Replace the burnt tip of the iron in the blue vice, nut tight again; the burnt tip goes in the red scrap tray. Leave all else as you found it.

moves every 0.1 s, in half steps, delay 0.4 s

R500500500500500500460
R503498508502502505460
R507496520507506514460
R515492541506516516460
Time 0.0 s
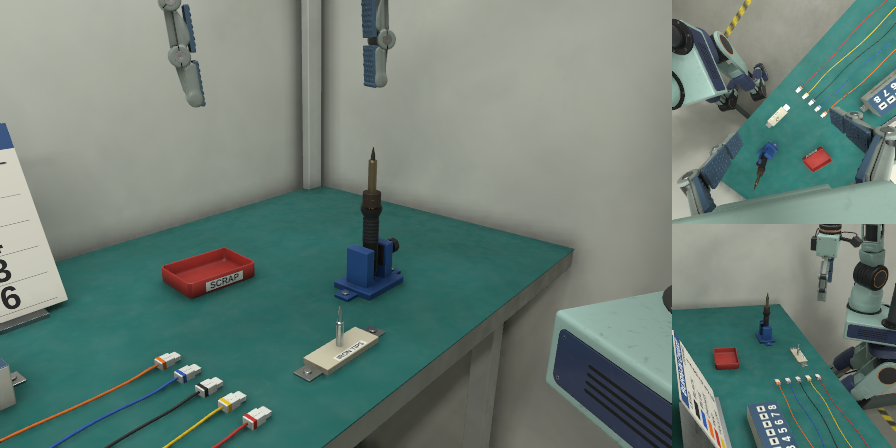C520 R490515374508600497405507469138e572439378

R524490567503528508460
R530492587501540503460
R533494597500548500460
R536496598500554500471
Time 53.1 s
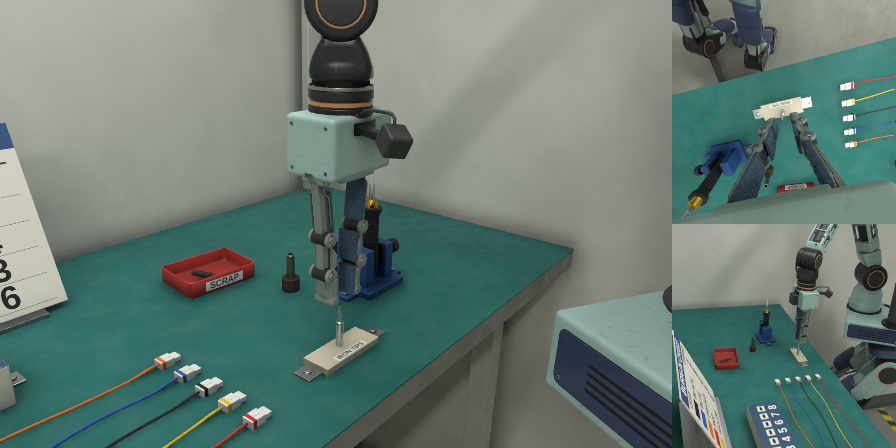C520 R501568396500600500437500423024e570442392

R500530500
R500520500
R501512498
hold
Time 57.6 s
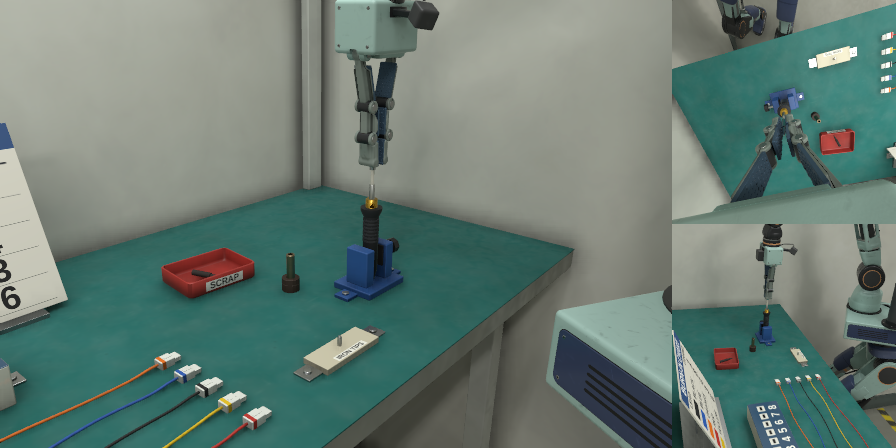C520 R511541440500600500436500423007e580440394

R501520498e501504513
R501516498
R500514500
hold
hold
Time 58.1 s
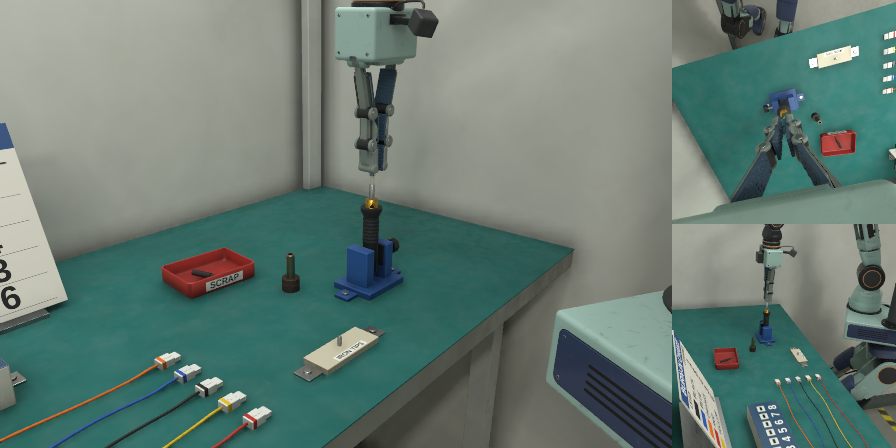C520 R511544440500600500436500423007e580441396

R501502498500500500519
hold
hold
R499500502
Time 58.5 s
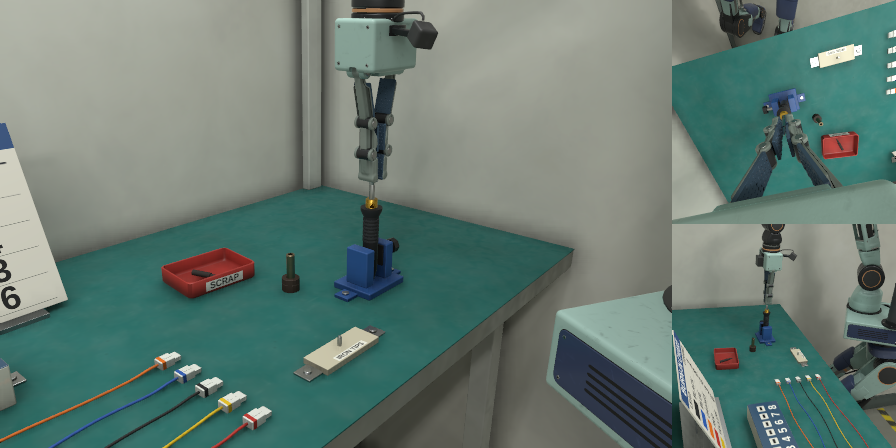C520 R511546440500600500436500423007e580441396

R499498502
R500486500
R500470500
R500450500
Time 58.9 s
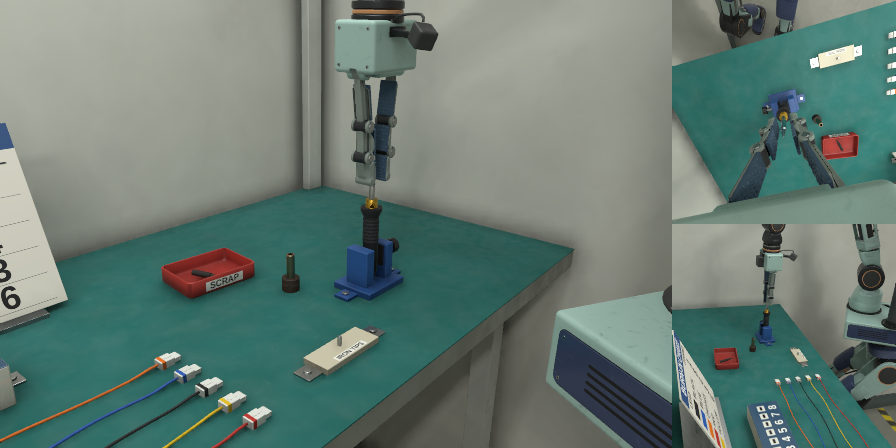C520 R512546440500600500436500423026e580441396

R497438501
R486444498
R465460496
R436492492
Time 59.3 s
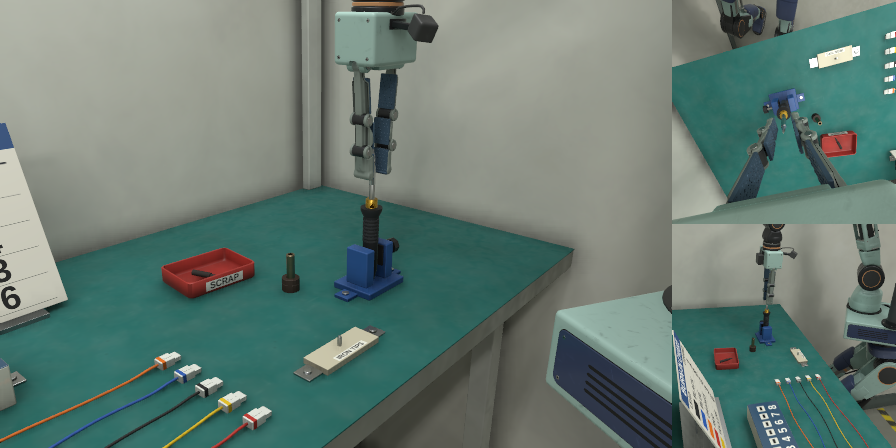C520 R511542440500600500436500423026e581440394

R416520488
R416550488
R429570489
R445588492
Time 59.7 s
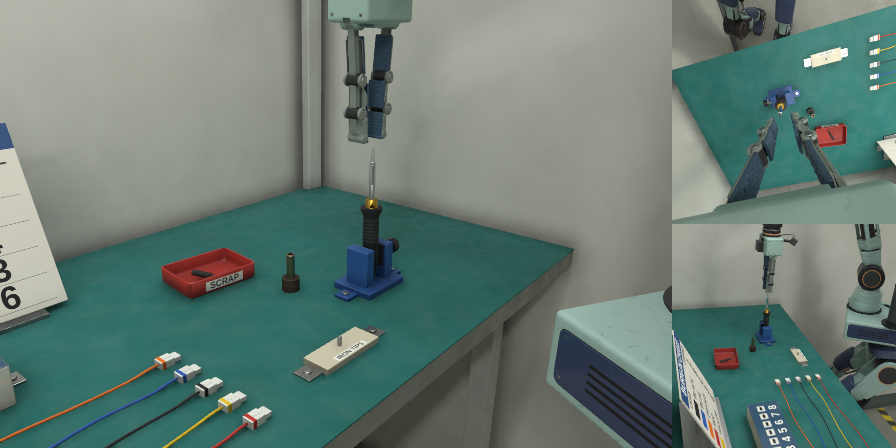C520 R508531439500600500436500423026e580440394

R459598493
R476598496
R487590499
R494566499
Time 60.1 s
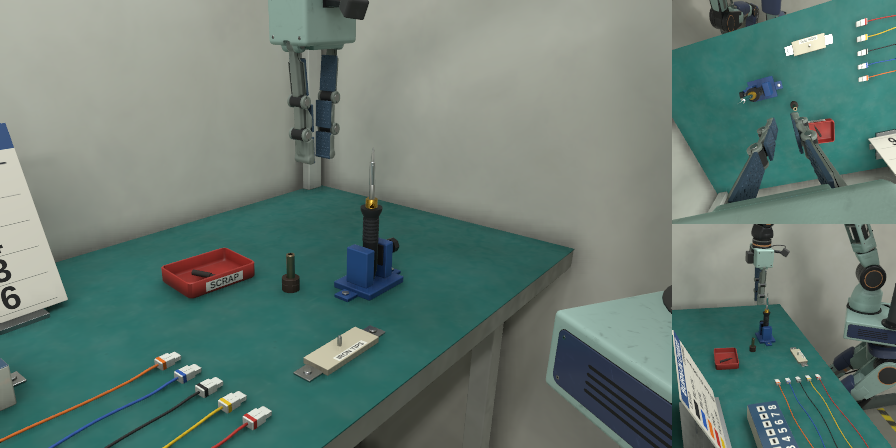C520 R491541437501600500436500423026e569447404

R498544499
R500518500
hold
hold
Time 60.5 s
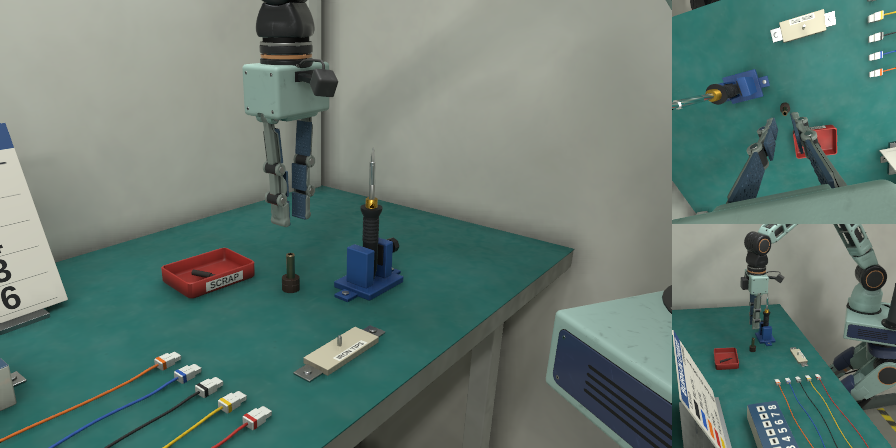C520 R484563436501600500436501423026e558454412

R500514500
R499528502
R499540502
R500544500
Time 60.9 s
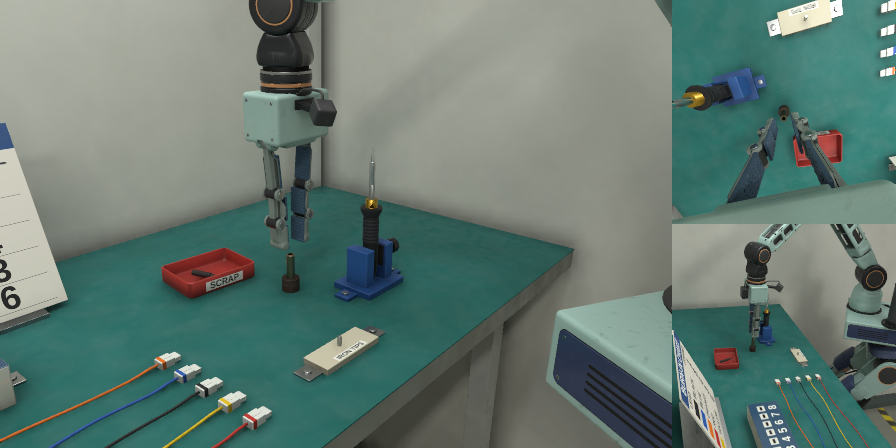C520 R484567436500600500436500423026e558455412

R502542501
R500530500
R500516500
hold
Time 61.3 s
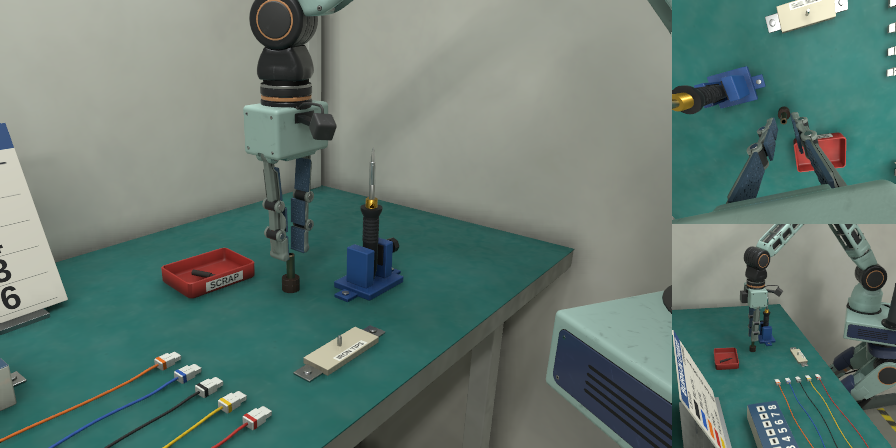C520 R484574436500600500436500423026e555458414

hold
hold
R501500498499500502474
hold
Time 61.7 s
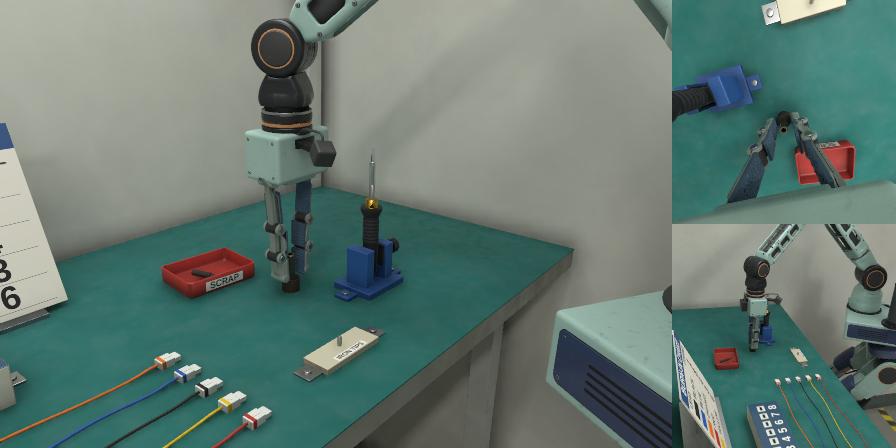C520 R484579436500600500436500423026e554459415

hold
hold
hold
hold
R499492502
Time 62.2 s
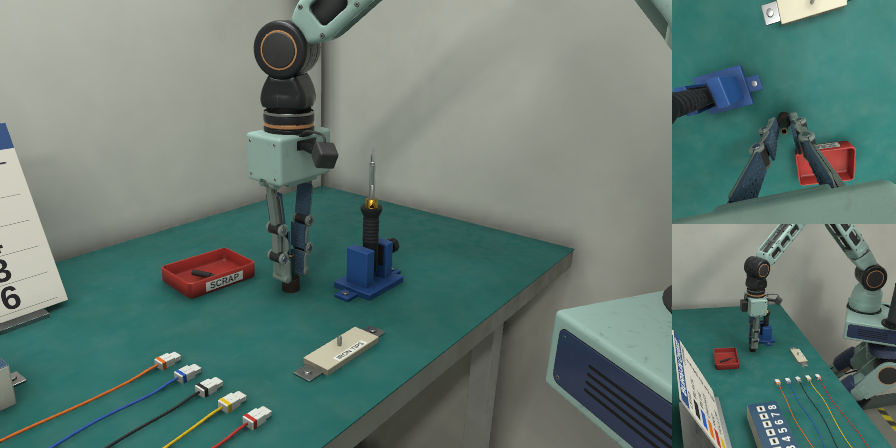C520 R485579436500600500436500423011e554459415

R499482502
R500466500
R500450500
R501432503501500498500
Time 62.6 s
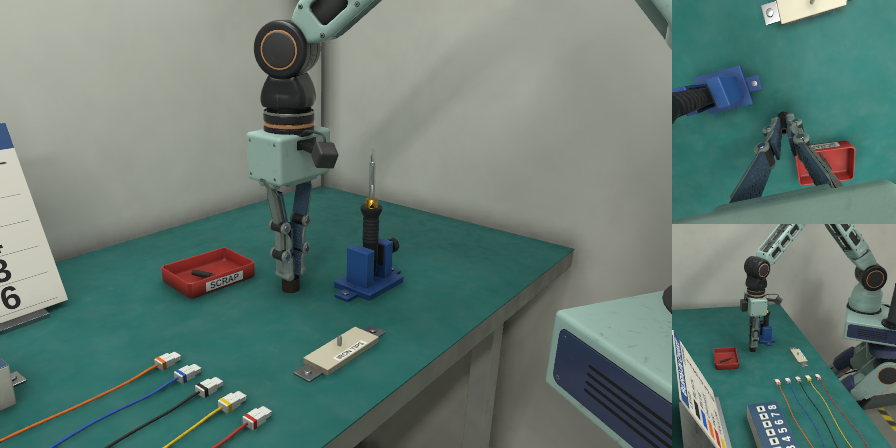C520 R484579436500600500436500423010e554459415

R506418502
R508408501500490500500
R515410500498472499500
R520416504499448497500e538480492
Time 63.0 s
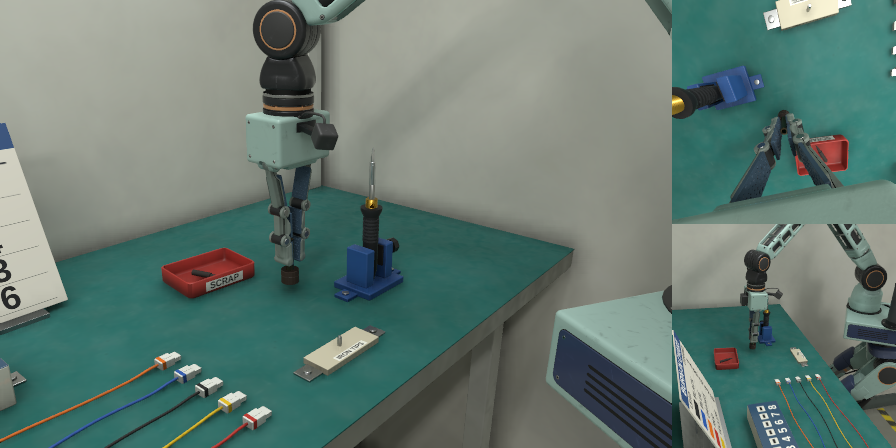C520 R484570436499600500436500423010e558455412

R522426505499420497500e538486499
R524438504501404498500e536488498
R524444504501398498500
R527450503499398497500
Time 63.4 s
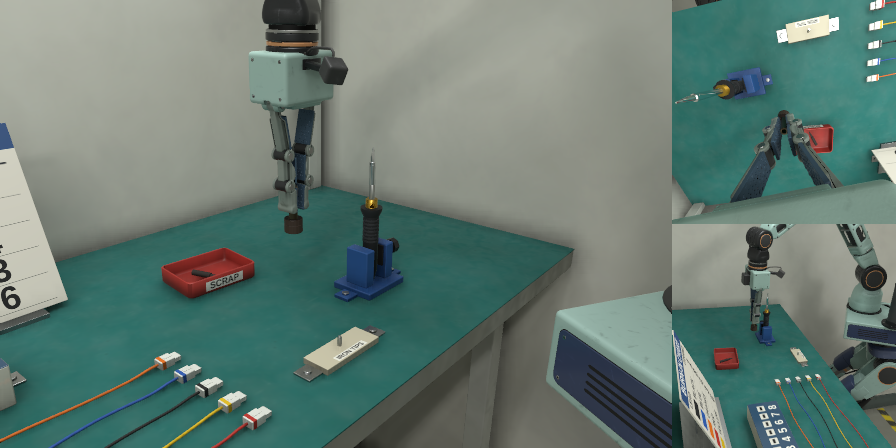C520 R487550436499600500449500414010e566449408

R529454504499396497500
R531456504499398497500
R533458503501398498500
R539462506501396498500
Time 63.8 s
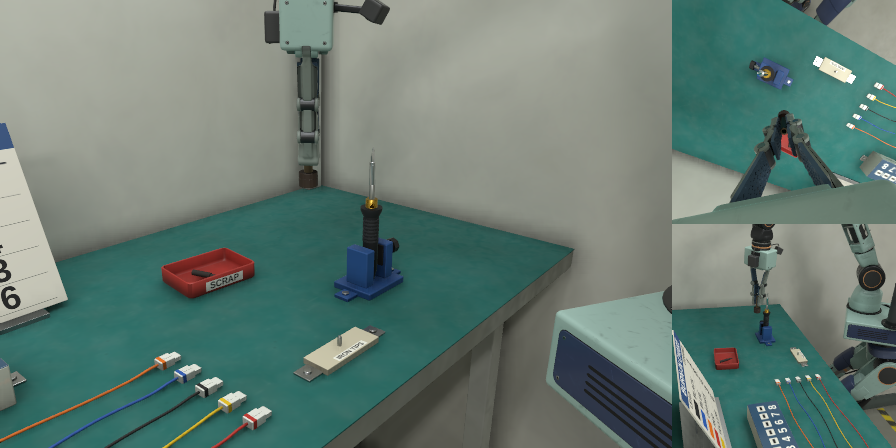C520 R492537437500600500518500402010e574446407

R545462506499394497500e542490494
R550474506499404497500
R551490507499418497500
R541506505498436499500
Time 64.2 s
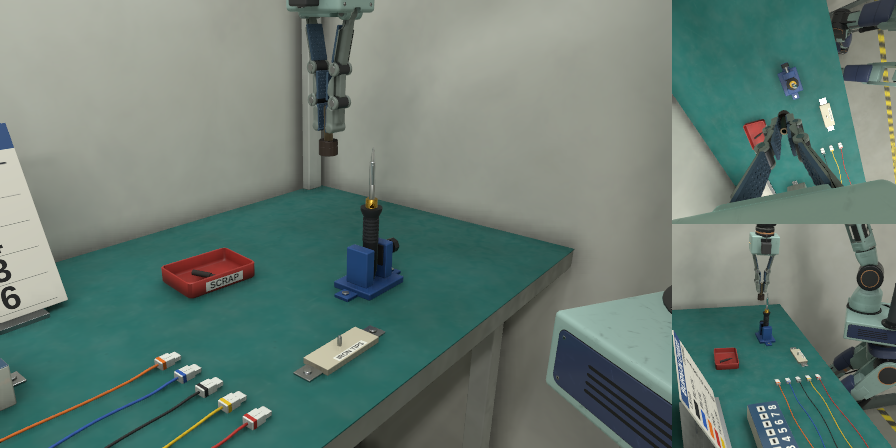C520 R499527438500600501582501442010e581444405

R522518505498458499500
R507518503501476498500
R500510500501490498500
R501502498
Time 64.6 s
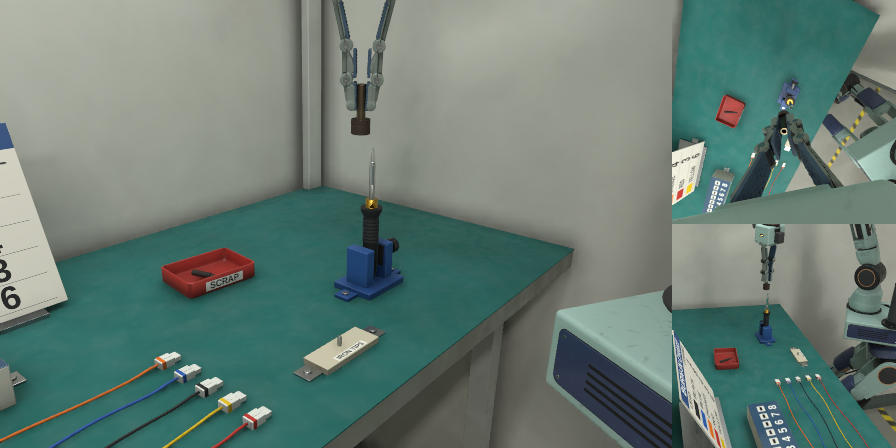C520 R510523440500600500600500506010e590442402

hold
hold
hold
R498508499500492500500
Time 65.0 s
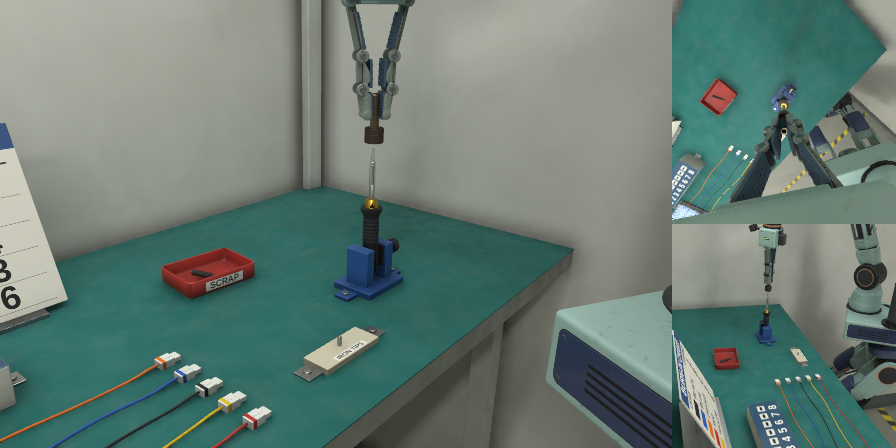C520 R511526440500600500598500522010e590442403

R498520499500480500500
R498532499500466500500
R501540498500456500500
R501546498500446500500
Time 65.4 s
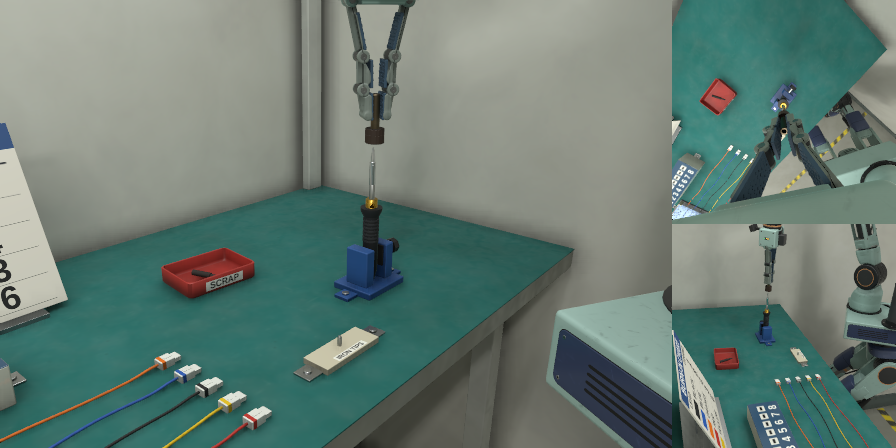C520 R512526440500600500598500522010e590442403

R500550500500438500500
R500548500499438502500
R498544499499442502500
R499532497500460500500
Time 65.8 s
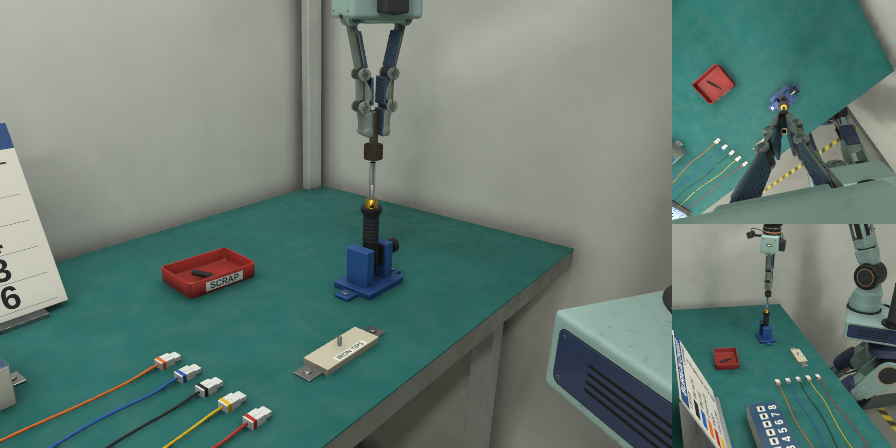C520 R512534440501600500587499549010e591444409

R499524497500478500500
R501520498
R501516498
hold
